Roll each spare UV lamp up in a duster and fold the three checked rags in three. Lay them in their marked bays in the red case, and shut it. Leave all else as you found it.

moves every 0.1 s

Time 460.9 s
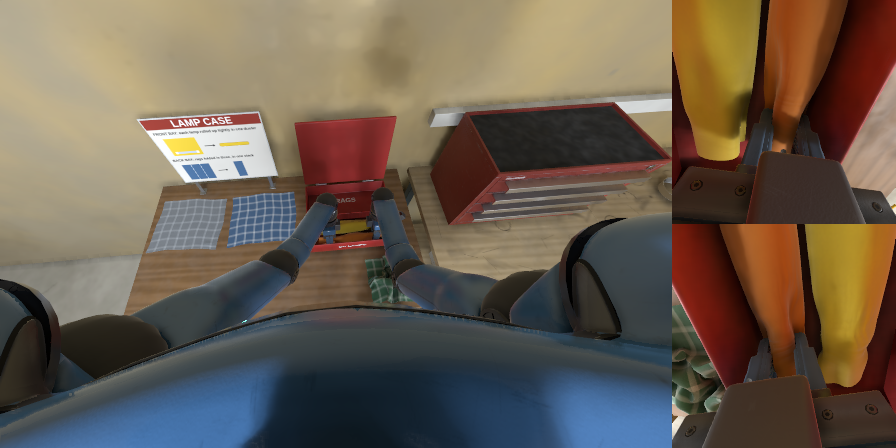C562 R542722353501598480490520597024e549643288 L493723347502598480510479403024e464633291 E494563

R500500500 L500499500500500500500
hold
hold
hold
hold
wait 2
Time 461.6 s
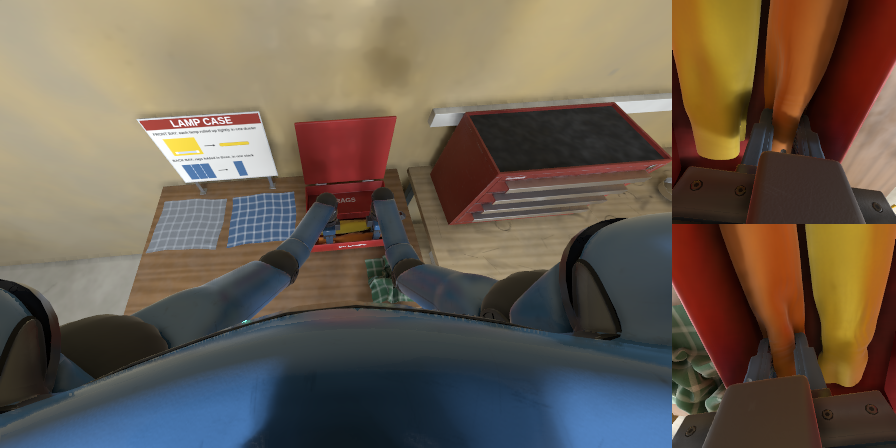C562 R542722352501598479490521597024e549643288 L493722347502598479511479403024e464634291 E494563

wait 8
R500500501500501500514 L501500500500501500513
R500500501500500500500 L501500501
L501500502
R499501501
hold
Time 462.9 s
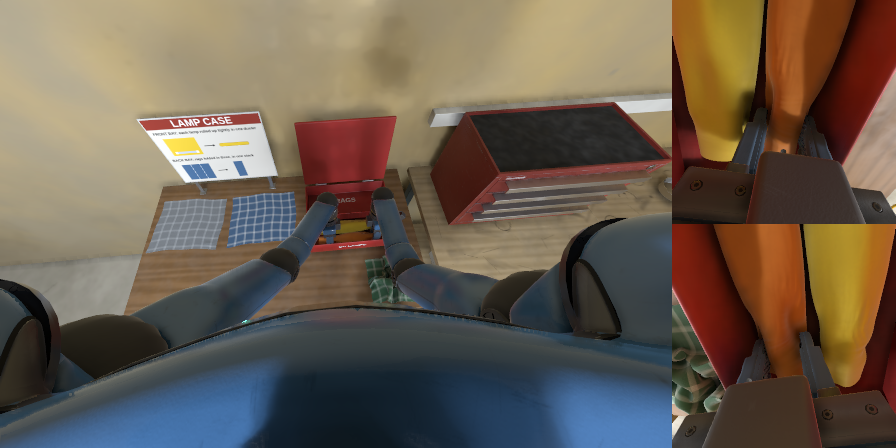C562 R542722353501598479490521597038e549642289 L493722348502598479510479403037e464633292 E494563

hold
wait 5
L499500500
hold
hold
hold
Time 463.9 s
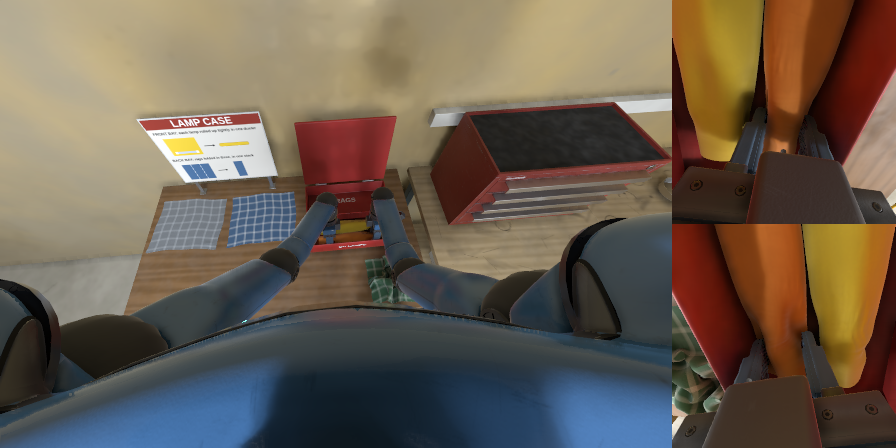C562 R542722353501598479490521597038e549642289 L493723347502598479510479403037e464633292 E494563

R500492502 L499492502500500500503
R500484504500500500503 L499484504500500500504
R500479505 L499479504
R499476504 L500476504
R499474503503500500500 L500474503502500501500
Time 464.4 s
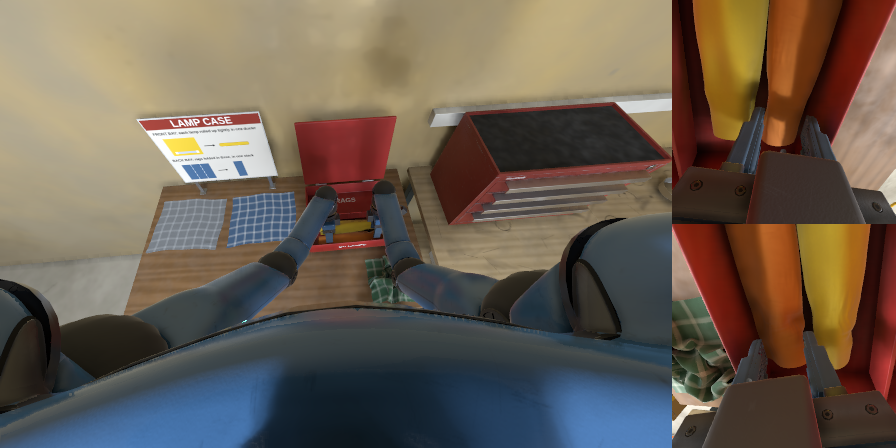C562 R542714355501598479490521597041e549642288 L493714349502598480510480403041e463634290 E494563

R500473501505500500500 L500474501505500501500
R500473500507500500500 L500474500507500501500
R500475500508500500500 L500475499508500500500
R500479499507500500500 L500478498507500500500
R500483498505500500500 L500483498505501501500
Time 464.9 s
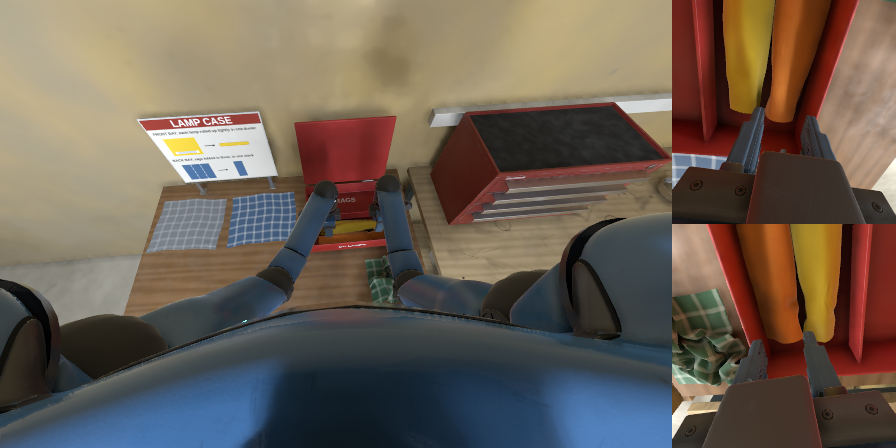C562 R542700355501600492490508599041e549645281 L492700350501600492510492401041e461640281 E494563

R500490499503500500500 L500491500
L500498500501500500500
hold
hold
R503500495500503500500 L502499498500503500497
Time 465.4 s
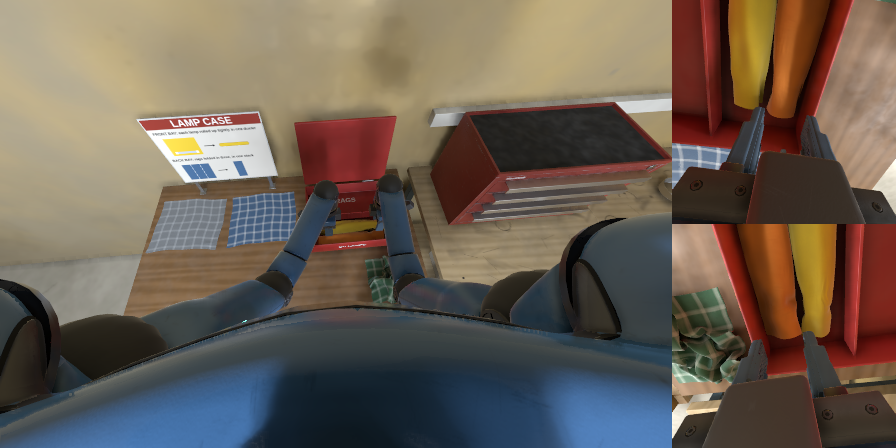C562 R542697355501600495490505599041e549646278 L492698349500600495510495401041e460640279 E494563

R506500489500507500497 L504499495500507500500
R508500485501509500500 L505500493500508500500
R508499484501509500500 L505500493501509500500
R508500483500510500500 L506500493501510500500
R507500482500511500497 L507500493501511500497
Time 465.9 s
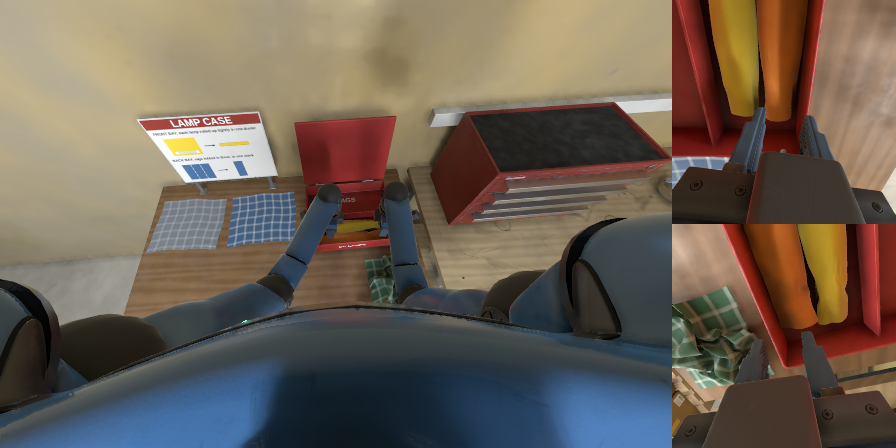C562 R546697348500600496506504600038e551648271 L495698346499600496494496400038e461641277 E494563

R507501481501512500500 L508500492501512500500
R507501480501512499500 L509500491501513499500
R507501479501513499500 L510500491501513499500
R506500478501514500497 L511501490501513500497
R505500477501514500500 L512501490501514500500
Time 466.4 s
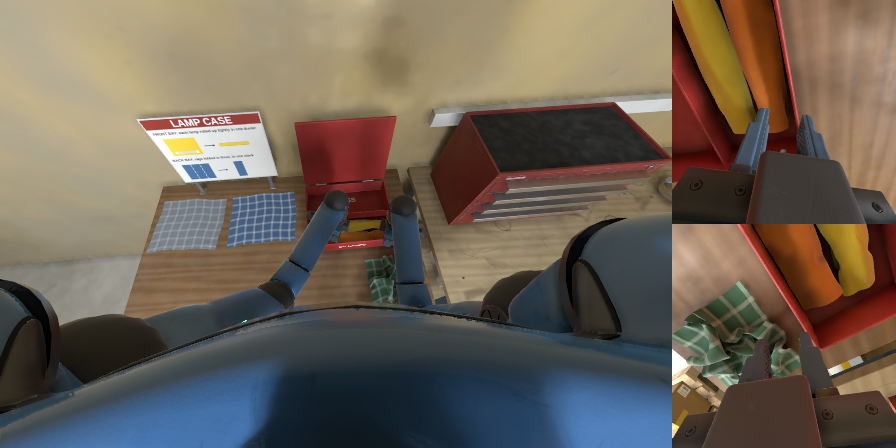C562 R550698336500600498531502595032e552649258 L500698341499600498470498405032e462642273 E494563

R505501476501514500500 L512500490501515500500
R505502476501515500500 L513500490501515499500
R504502476500515499500 L514501490501515499500
R502502474500516499500 L515502489501516500500
R500502473500517500497 L517502488500517500497
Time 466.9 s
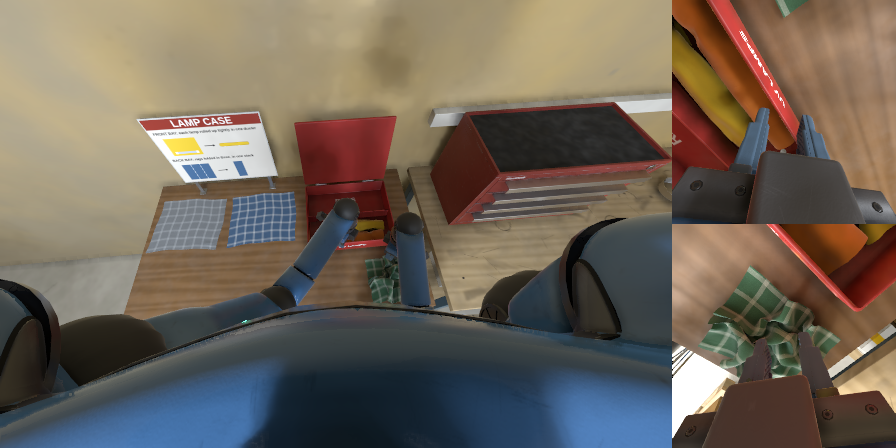C562 R552699323501600499557500582032e552648243 L508699336499600500443500418032e463643270 E494563

R498503471500518500500 L520503488500518500500
R496504469500518500500 L522504487500518500500
R494505468500518500500 L524505487500518500500
R491506469500518500500 L525505487500518500500
R490507469500518500500 L525507487500518499500
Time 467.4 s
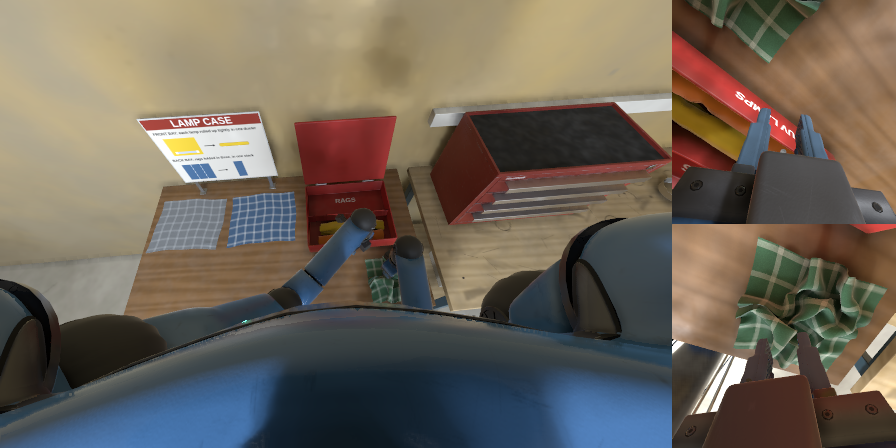C562 R549701306501600500582500558029e554644226 L520701329499600500418499442029e468642269 E494563

R490508471500518500500 L524508488500518499500
R490509474500517501500 L521508490500517500500
R490509478500517501500 L519508492500517500500
R491509482500517500500 L515509494500517500500
R493509486499516500500 L511509496500516500500
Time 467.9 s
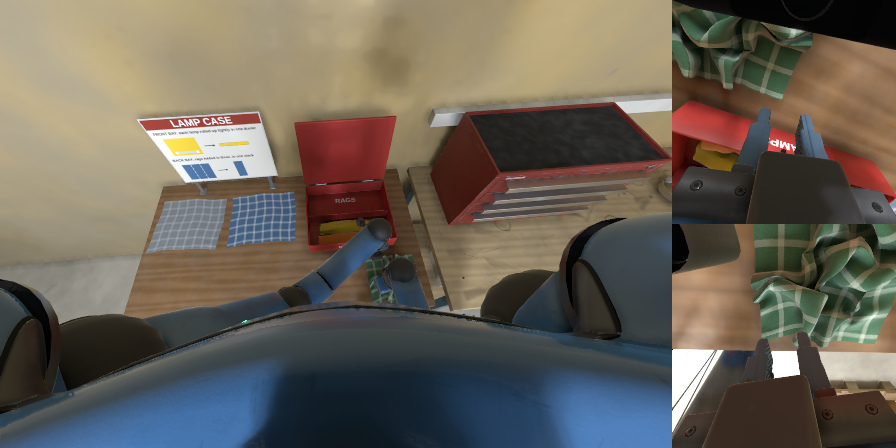C562 R543706292501600500596499528029e561639215 L531706323499600501404499473029e473641270 E494563

R495509490499511501500 L507509498500511499500
R495509494500506501500 L504509499500506499500
R496510495500504500500 L503510499500503500500
R497511495 L503510499500502500500
R497511496500502500500 L503511500500502500500
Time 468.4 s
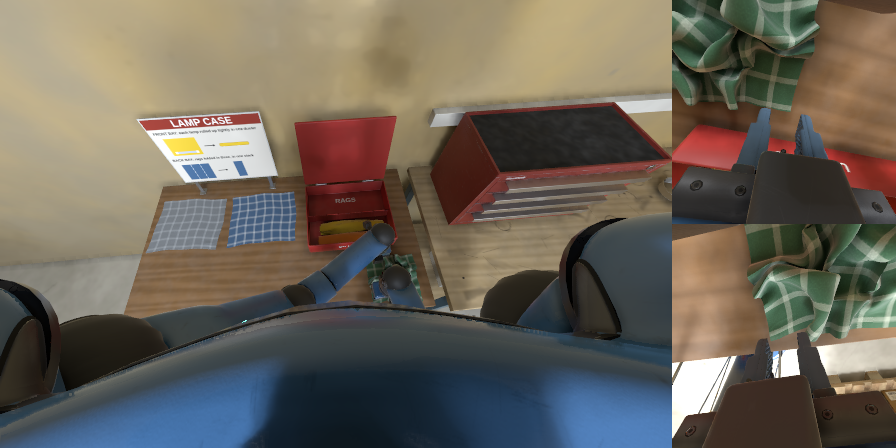C562 R541712288500600499599500515029e565638214 L534712323499600501401500486029e475639270 E494563

R497511497500503500500 L502511500500502500500
R498510498 L501510500500502500500
R498509499500502500500 L501509500500502500500
R498509499 L501509500500502500500
R499508499500501500500 L500508500
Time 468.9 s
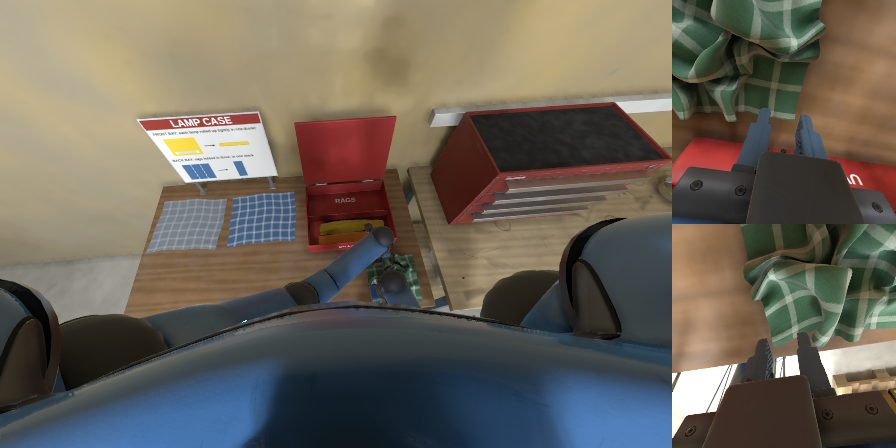C562 R540717287500600499599500511029e567639215 L535717323499600500401499490029e477638272 E494563

R499504500 L500504500
L500501500
R500500500
hold
R500501500 L500500500
R501505501 L501505500
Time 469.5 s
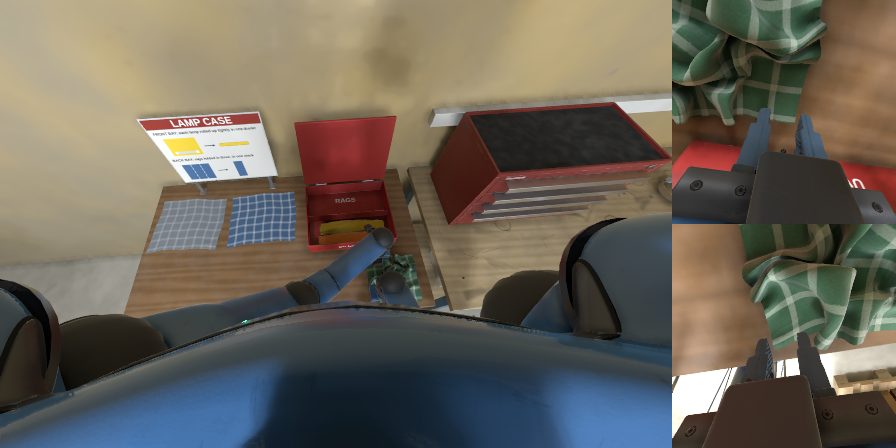C562 R540719287500600499599500510029e567639215 L535719323499600500401499490029e478638272 E494563

R501510502 L502511499
R501513502 L502513499500501500500
R501513502 L502512499
R501507502 L501508499
hold
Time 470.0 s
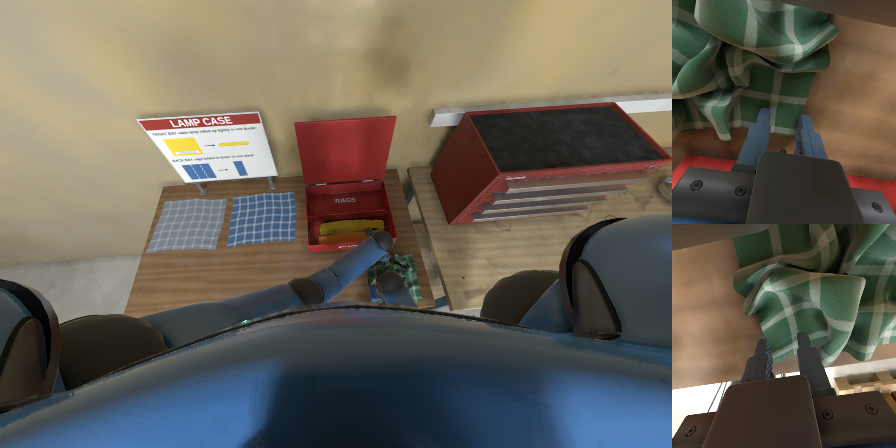C562 R540725288500600499599500510029e565640217 L536725322499600500400499491029e480636274 E494563

hold
hold
R500501499 L500500500
R500503500 L500503500
R500504500 L500506500
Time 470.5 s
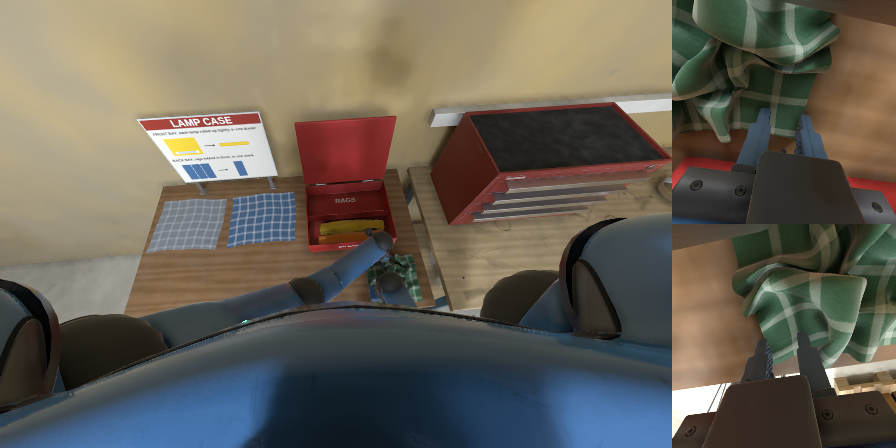C562 R540725288500600499599500510029e565640217 L536726322499600500400499491029e480636274 E494563

R500504500 L500508500
R500503500 L500507500
L499506499
L499505499
L499503499
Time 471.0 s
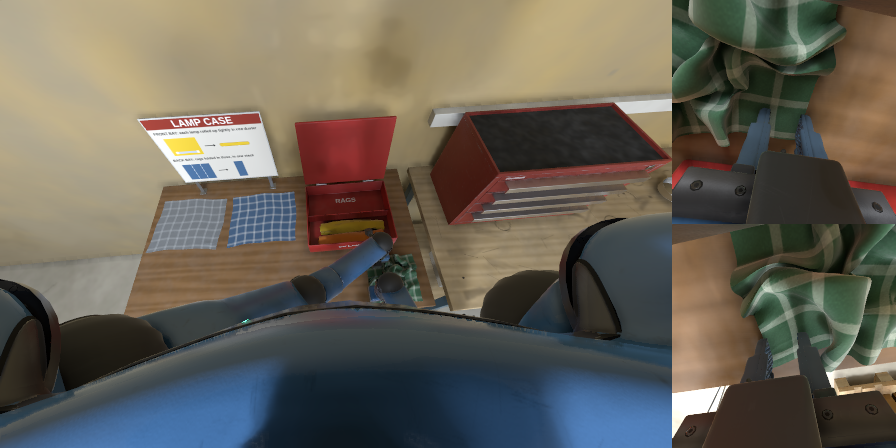C562 R541726289500600499599500510029e565640218 L537727323500600501400500491029e482635276 E494563

hold
R500501501 L499502499
R500501500
hold
hold
R500501500
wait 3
R500500500500500500490 L499502499500500500490
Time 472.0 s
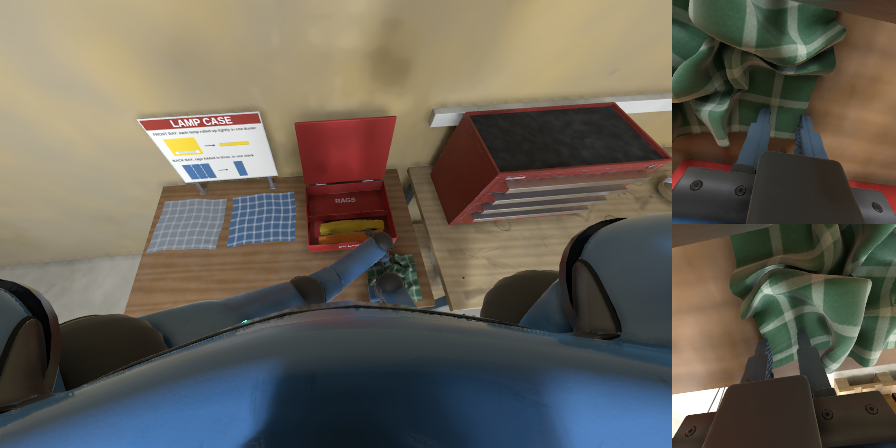C562 R540727288500600499599500510029e565640218 L537727323500600501400500491029e481635275 E494563

R500501500500501500490 L499502499500500500490
R500501500500500500490 L499502499499500500490
hold
hold
R500501500500500500503
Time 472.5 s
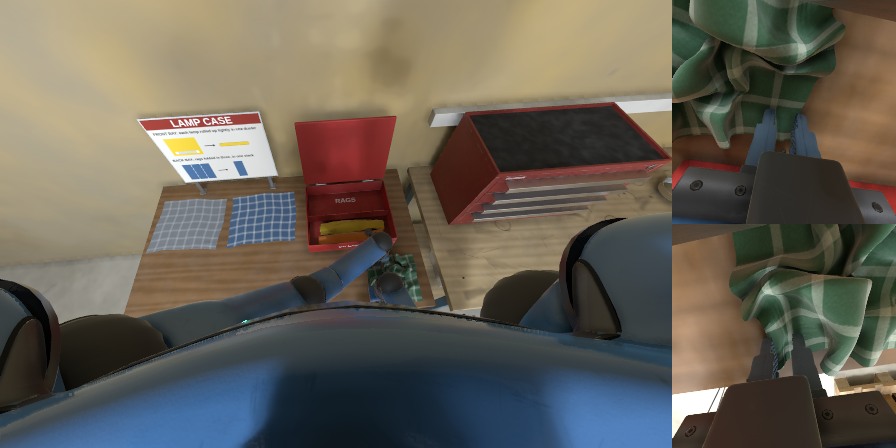C562 R540727288500600499599500510022e565640218 L537727323500600500400500491020e481635275 E494563

R500501500500501500493 L499503499500500500492
R500501500500500500490
R500501500500500500490
R500501500500500500490
L499503499500500501503
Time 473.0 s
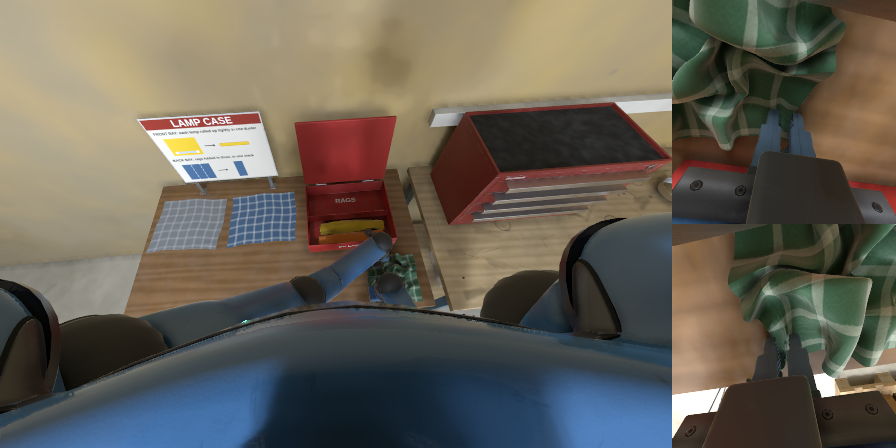C562 R540727288500600500599500510013e565640218 L537727323500600501400500491012e481636275 E494563

hold
R501502500500500500496 L499503499499500500495
hold
R500501500 L499503499500500500493
L499503500500500500492
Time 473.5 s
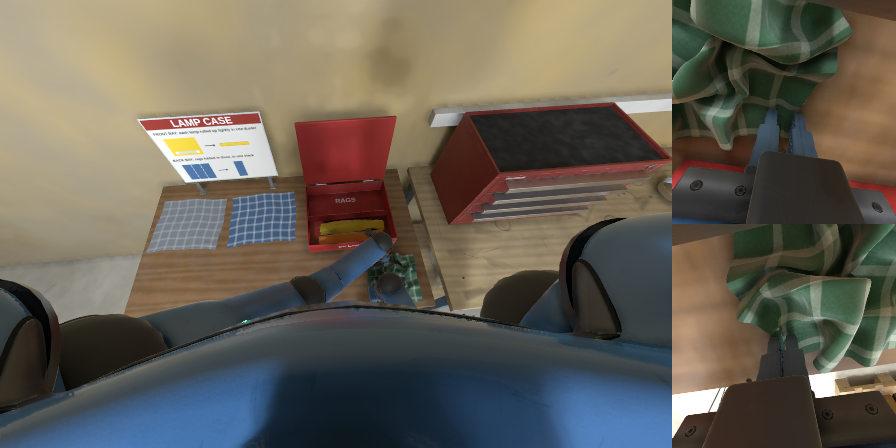C562 R540727288500600500599500510006e565640218 L537727323500600501400500491010e481636275 E494563

R501501500500500500503 L499503499500500500492
hold
R500502500500500500495 L499503499499500501495
hold
L499503499500500500500
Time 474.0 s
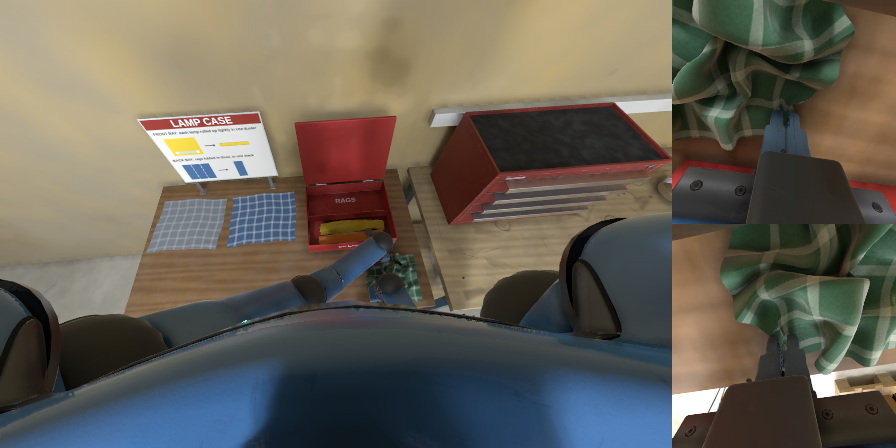C562 R540727288500600500599500510008e565640218 L537727323500600500400500491005e482635275 E494563

R500501500
hold
hold
hold
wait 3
R500495499499499500500 L496496503499498500500
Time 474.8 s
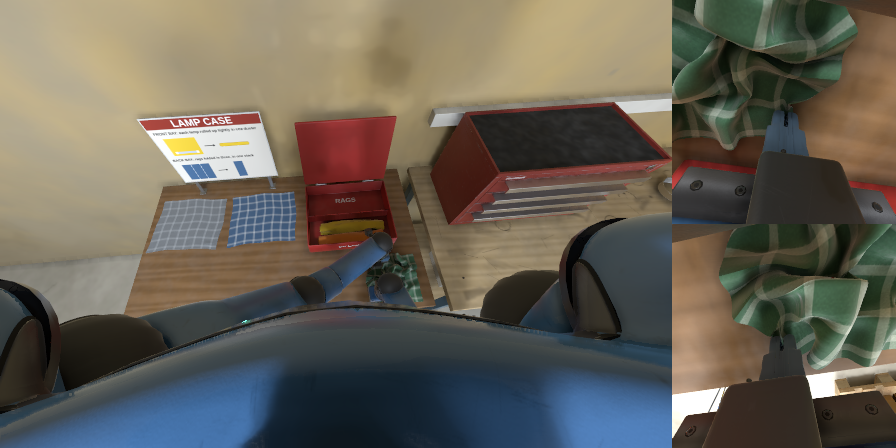C562 R540726288500600500599500510002e565640218 L536727323500600501400500490002e481636275 E494563

R500488498499497501500 L493489508499496500500
R500484498500496501500 L492484511500495500500
R500483498500495500500 L491483510500495500500
R500482498500494500500 L491482510500495500500
R500481499500494500500 L490481510500494501500
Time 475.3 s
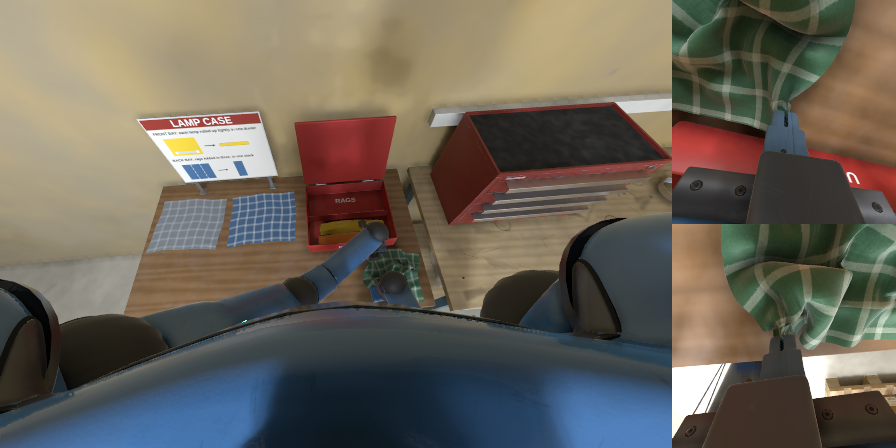C562 R540717287499600499598501519002e566639215 L532718328500600500402500481002e477638274 E494563

R501480500500494500500 L489480510500494501500
R502479502500493500500 L489479510500493500500
R502479504500492499500 L487478509500492499500
R501478506500491498500 L485478507500491499500
R502477508501489497500 L484478507500489498500
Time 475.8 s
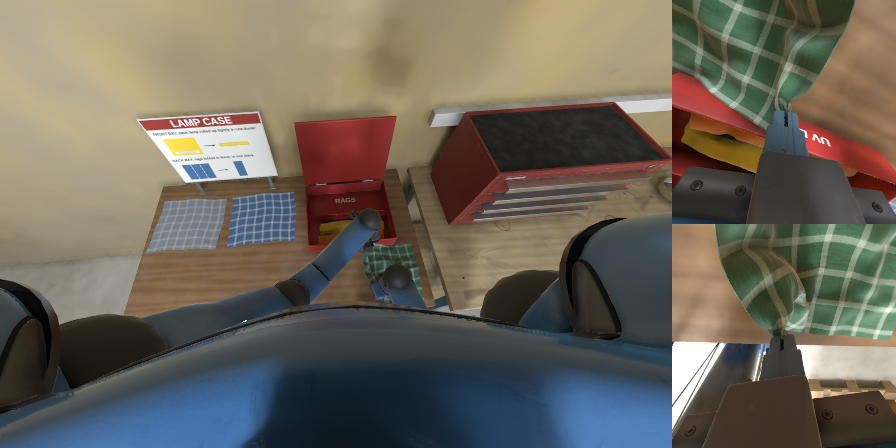C562 R541705289501600500594499534002e566638214 L524705333501600500406502466002e471640273 E494563

R503477509502487496500 L483477507501487496500
R504477510502486495500 L481477506503486495500
R504476512503486494500 L480476504504486494500
R504476515505485493500 L480476503504485493500
R504476516505484492500 L480476504504484493500
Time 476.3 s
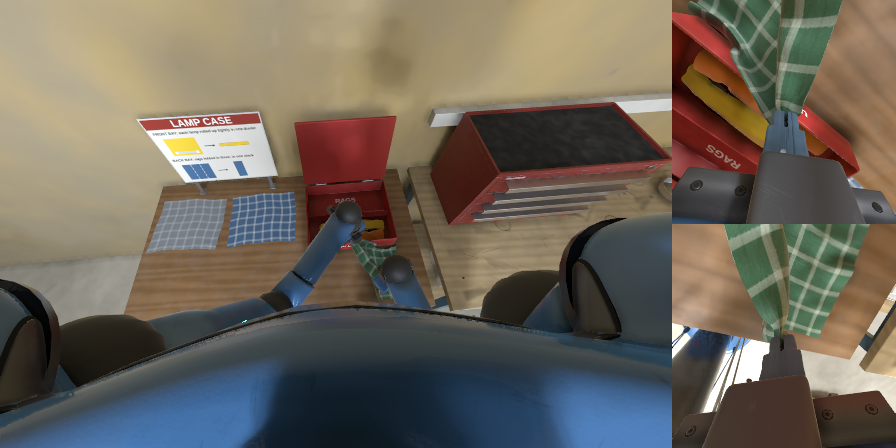C562 R543692296511599508580486558002e567639217 L514692336512599508420515442002e462644267 E494563

R504476517505484492500 L481476503505484494500
R503475520506484493500 L481476503506484494500
R502475521507484494500 L482475503506484494500
R502475521507485494500 L483475502506485495500
R502475522507485495500 L483475501507484495500
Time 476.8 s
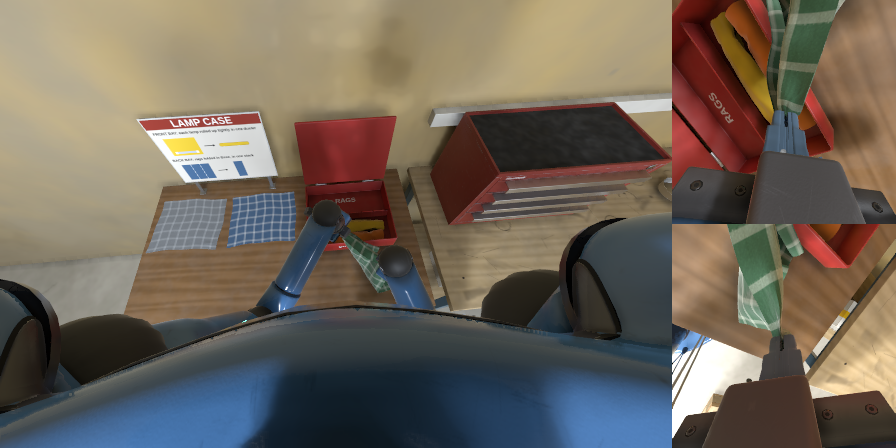C562 R545678307518595524557470576002e567642222 L504678337518595524443530424002e454647259 E494563

R501475524507484495500 L484476501507484495500
R500475525507483495500 L485476501507484496500
R500475526508484496500 L486475501508484496500
R499476527509485496500 L487476502508484497500
R498476527509485497500 L488476502508485497500
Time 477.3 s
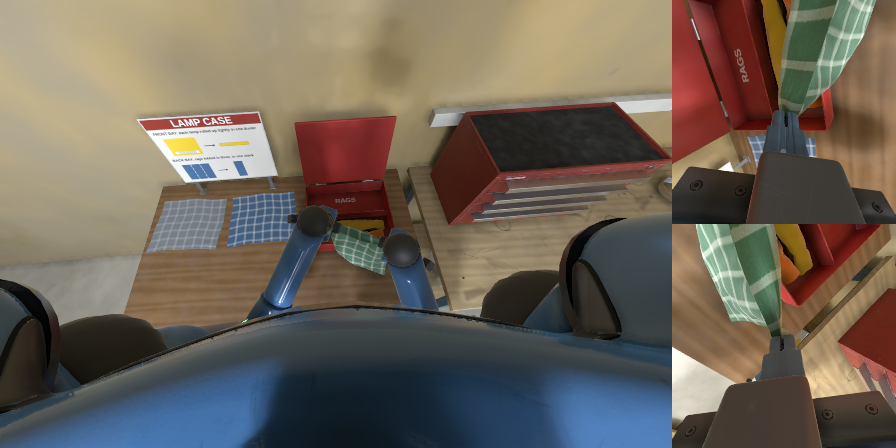C562 R545664321516589543529454584002e563644228 L496664338515589543471546416002e450648252 E494563

R497477526508486498500 L489477503508486498500
R496478526508487498500 L490478504508487498500
R495479526508488498500 L491479505508488498500
R494479525508490498500 L492480507507490499500
R494480523507491499500 L492481509507491500500
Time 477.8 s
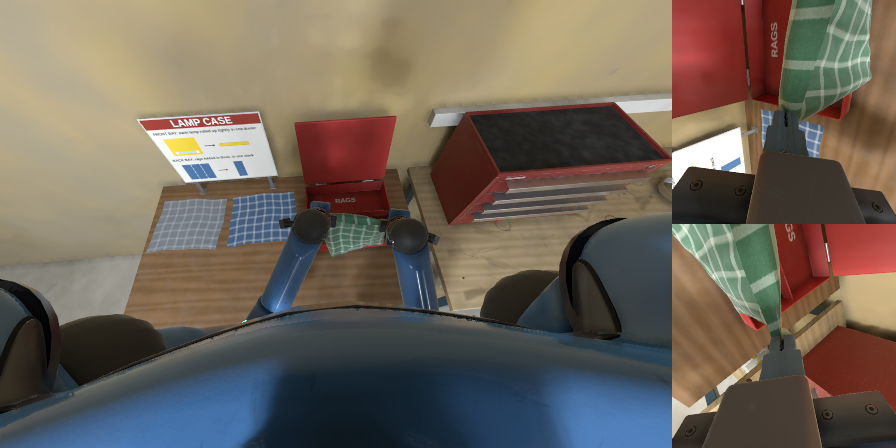C562 R542652336507581558509442581002e558647236 L490653341507581558491558419002e449649251 E494563

R494482523507492500500 L493482510507492500500
R494483523506493500500 L494483510506493499500
R494484522506494500500 L494484510505493500500
R494485521506494500500 L493485511505494500500
R494485521505494500500 L494485512506495500500
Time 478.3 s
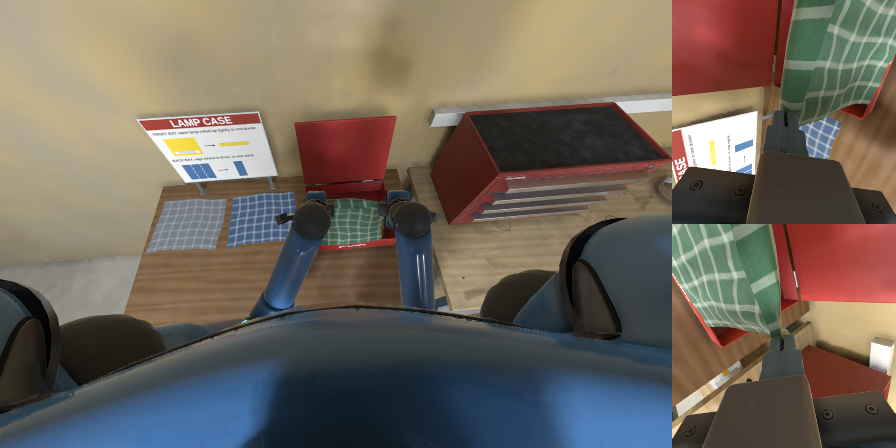C562 R539643348499574567499433574002e554649246 L487644346499574567502567426002e452648254 E494563

R494486521505495500500 L494486512505495500500
R495488520505496500500 L495488512504496500500
R495488518504497500500 L495489513504496500500
R495488517504497500500 L496489512504497501500
R495490516504497500500 L496490512504498501500
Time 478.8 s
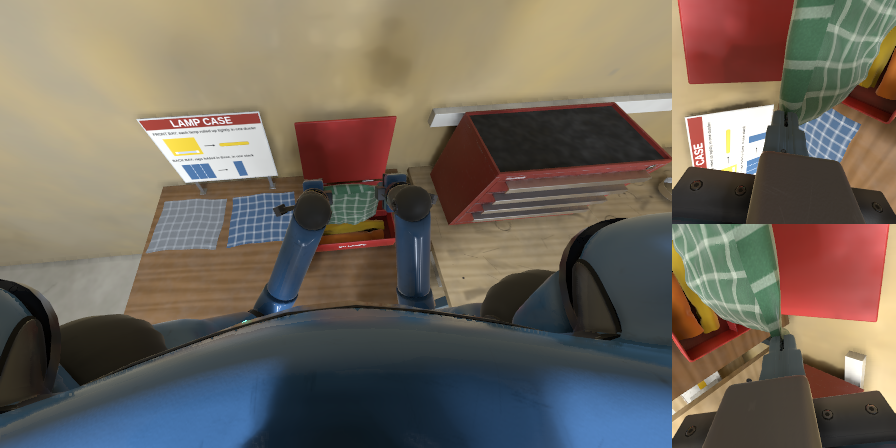C562 R536637358494569572494427568002e552649256 L484637353494569572506573432002e454647258 E494563

R496492513503498501500 L496491511503498500500
R498495508 L498495506
L499498501501499500500
hold
hold
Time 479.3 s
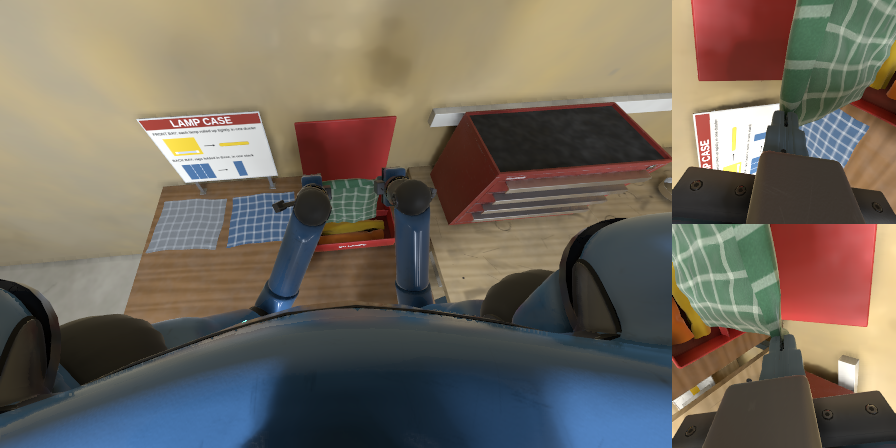C562 R535635361493567573493426567002e551649260 L483635356492567574507574433002e455647260 E494563

hold
hold
hold
hold
hold
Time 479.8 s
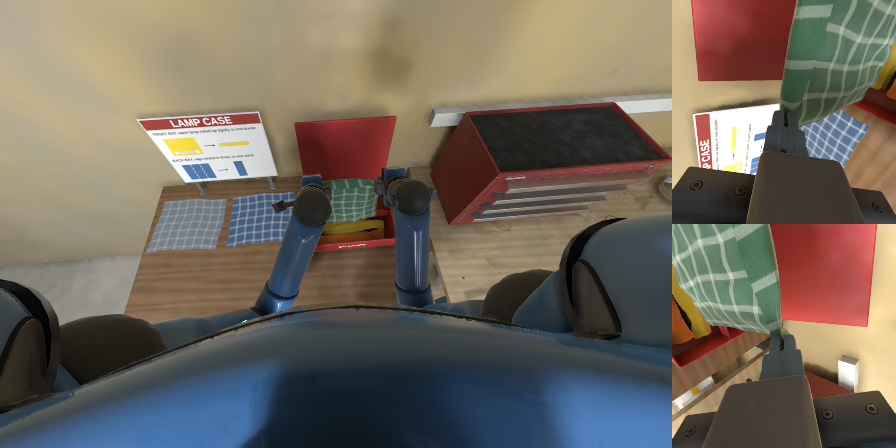C562 R535635361493567573493426567002e551649260 L483635356492567574507574433002e455647260 E494563

hold
hold
hold
hold
hold
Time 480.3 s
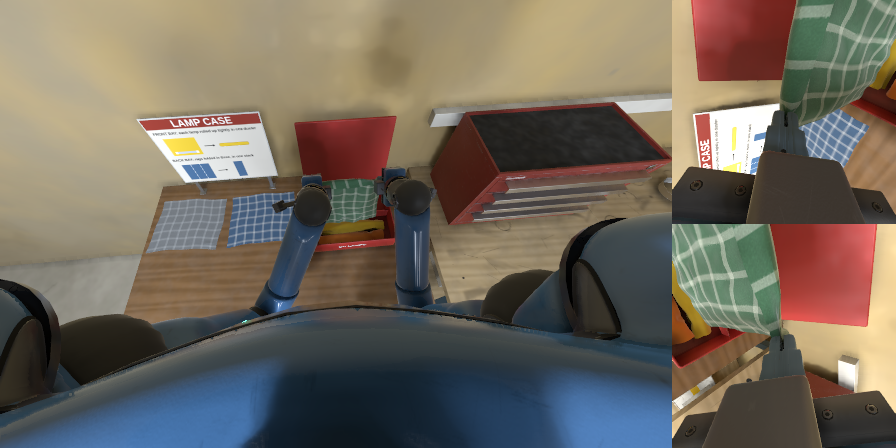C562 R535635361493567573493426567002e551649260 L483635356492567574507574433002e455647260 E494563

hold
hold
hold
hold
hold
